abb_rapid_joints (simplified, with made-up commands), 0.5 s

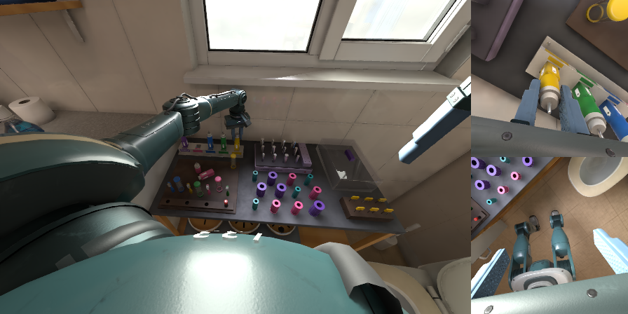R joints 133 39 -95 113 -51 98 -105, 328 -129 468, 0 0 -100, 0 -100 0, 110. L joints 74 26 -84 28 84 -77 -130, 620 359 100, 0 0 -100, -75 67 0, 25. Torso joints 444. Base. Head 32 47. Camera 97 42 604, 58 36 -73, 53 -85 0
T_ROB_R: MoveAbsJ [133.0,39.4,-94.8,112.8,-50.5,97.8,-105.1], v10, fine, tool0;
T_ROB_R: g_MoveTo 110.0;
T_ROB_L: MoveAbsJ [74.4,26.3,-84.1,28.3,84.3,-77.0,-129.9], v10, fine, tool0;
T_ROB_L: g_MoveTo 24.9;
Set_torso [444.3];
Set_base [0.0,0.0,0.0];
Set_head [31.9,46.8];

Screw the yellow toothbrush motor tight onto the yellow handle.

T_ROB_L: MoveAbsJ [74.2,26.4,-83.7,28.6,83.7,-77.1,-133.1], v10, fine, tool0;
T_ROB_L: g_MoveTo 39.9;
Set_base [0.2,0.1,0.0];
